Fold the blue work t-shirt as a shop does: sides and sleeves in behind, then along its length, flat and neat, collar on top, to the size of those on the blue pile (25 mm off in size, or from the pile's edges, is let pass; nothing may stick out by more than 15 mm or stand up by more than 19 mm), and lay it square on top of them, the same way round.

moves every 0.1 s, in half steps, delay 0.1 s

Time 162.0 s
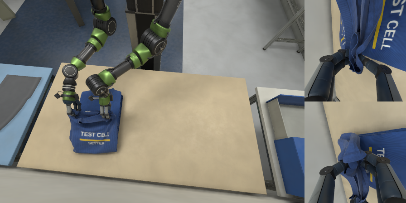C567 R391700320498584446503554584002t500491642i512510645m488511645e435647439 L437700318498582443503557582005t500510643i512488645m488487645e505633391

R502550573511494500500 L503550582513496499500
R502546573511496500500 L504546580513496499500
R502542569511496500500 L504542576513498501500t500487494
R502538564511498500500 L502538569513498501500
R502532560509498500500 L503532563511498500500
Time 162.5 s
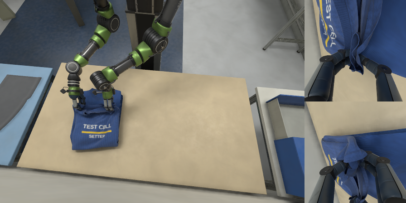C567 R391710334500588452501548588002t500491642i512510645m488511645e439646444 L438710334499587450501550587006t500511643i512489645m488487645e507636396

R502528554508498501500 L504528556511498500500
R503522547506500501500 L502524549511498500500
R503518543506500501500 L500520544
R502514536506500501500 L502516536509500500500
R500510529i500489495 L502512529
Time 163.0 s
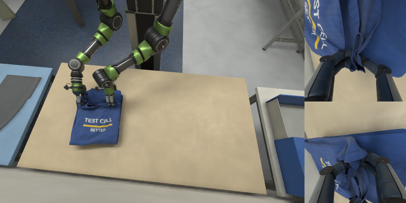C567 R391715343500590456500544590002t500491642i512510645m488511645e442645448 L438715343500590456500544590006t500511643i512489645m488487645e508638399

R501508522504500500500 L504508521
R502506516 L503506517
L502504510502500501500
hold
hold
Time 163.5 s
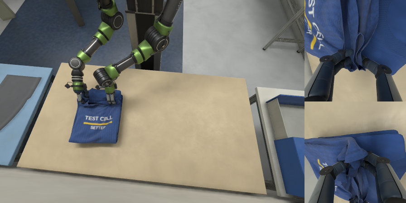C567 R391716346500591458500542591003t500491642i512510645m488511646e443645448 L438716346500590457500543590007t500511643i512489645m488487645e508638400

hold
L503500503
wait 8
R500498509 L502500505503500499500
R502496514502500501500 L503500508504502500500
R501496518506500501500 L502498510506502501500
R501496518508500501500 L502500514508500501500
R501496518511500500500 L502500516511500500500
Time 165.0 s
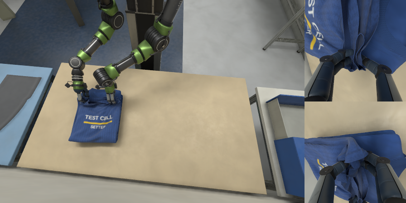C567 R391716348500591459500541591003t500491642i512510645m488511646e444645449 L438715347500591459501541591006t500511643i512489645m488487645e509638400

R501498518511500500500 L502500516513500501500m500513496
R502498516513502501500 L502498516513500499500
R502500516513502501500t500512495m500488495 L502500516513500499500
R501500518515500500500t500507497i500493497m500492497 L503500519515500500500t500491496i500507498m500509497
R502500521516500498500t500497501i500501500m500500499 L504502521517500501500t500501500i500498500m500501500
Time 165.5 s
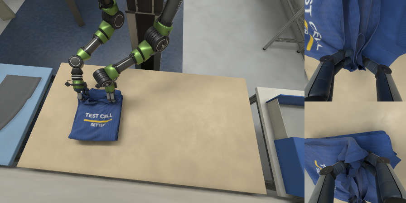C567 R391715351499594466501534594003t500491642i512510645m488511646e445645450 L438715349500594466501534594007t500512643i512489645m488487645e508637399

R502500521518500499500t500489503i500508501m500507501 L504502521520500500500t500508502i500492502m500495501
R502500521520500500500 L502502521522500501500t500508502i500492502m500494501
R503498519520500500500t500487503i500511501m500511501 L503500517522500501500t500511501i500490501m500493500
R502498516522500501500i500505500m500505500 L502498516522500501500t500507500i500492500m500495500
R502496516522500501500t500489501i500506500m500506500 L502498514522500501500t500505500i500490500m500493500
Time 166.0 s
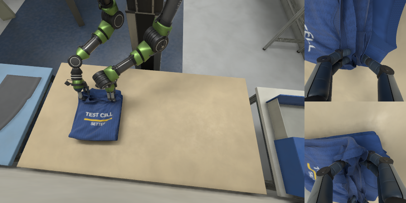C567 R391716355500598478501522598025t500478646i512520647m488520647e444645449 L438716354500598478501522598027t500523646i512479647m488478646e507636396

R502496516522500501500t500492500 L502498514524500500500t500503500i500491500m500494500
R502496516522500501500t500491499i500505500m500505500 L503496517524500500500t500503500i500492500m500495500
R501496518522500501500i500504500 L503496517522498501500
R501496518520500500500 L503496519517498501500
R501496518515500500500i500499500m500499500 L503498517515500500500i500499500m500502500
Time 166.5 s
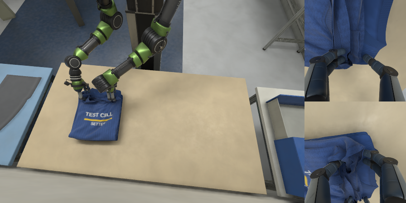C567 R391715358500600493500507600043t500466645i512526646m488526647e442645448 L438715357500600493501507600043t500527646i512468647m488468647e505634393

R502496514511500500500t500508499i500494499m500494499 L502498514513500501500i500502500m500504500
R501496512509500500500t500503500i500501500m500501500 L501498512511500500500i500503500m500506500
R502498514t500505500i500502500m500502500 L502500516i500504500m500507500
R500498520 L504502521i500504500m500508500
R499500526t500503500 L504504526i500504500
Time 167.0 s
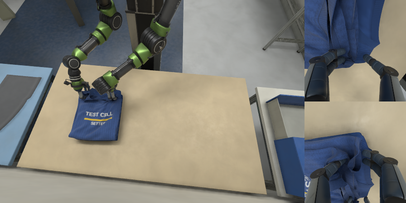C567 R391715361500600500501500600039t500470645i512526646m488526646e442645448 L438715359500600500501500600041t500528646i512469647m488470647e504634393

R500502530t500503500 L504504530i500504500m500506499
R501504533 L505504533i500504500m500505499
R501504533t500503500 L505506533
R500504530 L504506530i500503500
R500506530 L504506530
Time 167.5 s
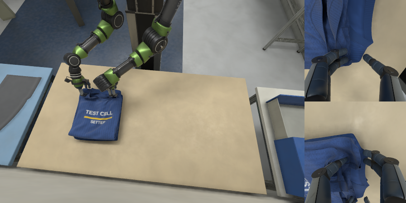C567 R391716366500600500501500600038t500472645i512527646m488527647e445645450 L439715365500600500501500600036t500528646i512473647m488476646e506636396

R501506531 L504506530m500499500
R501506533t500502500 L503506532m500498501
R501506533 L503504532i500501500m500497501
R501508533 L505506533m500497501
R501508533 L503504532m500497501
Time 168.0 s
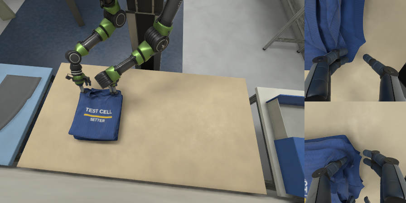C567 R391717372500600499500501600038t500471646i512527646m488527647e448644452 L439717371500600500500500600036t500528646i512474647m488476647e509638400

R501508533 L503506532m500497500
R501508533 L505506533i500501499m500497500
R501510533 L505508533
R499510532 L506508531i500504499m500499500
R500510530t500505499 L505508528
